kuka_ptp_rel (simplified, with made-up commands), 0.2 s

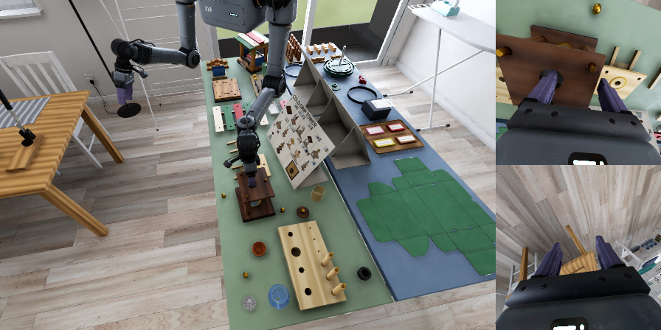R joints 5 2 1 118 6 -97 48, 507 -268 370, 42 -2 -91, 74 58 33, 64. L joints 3 2 9 88 29 -91 101, 428 354 158, -1 1 -100, -66 -75 0, 77. Torso joints 786. Base. Camera 902 709 974, -50 -38 -78, -57 82 -3

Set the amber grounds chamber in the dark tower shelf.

L: PTP_REL {A1 -0.39, A2 1.14, A3 -0.96, A4 2.38, A5 0.59, A6 -2.46, A7 0.36}
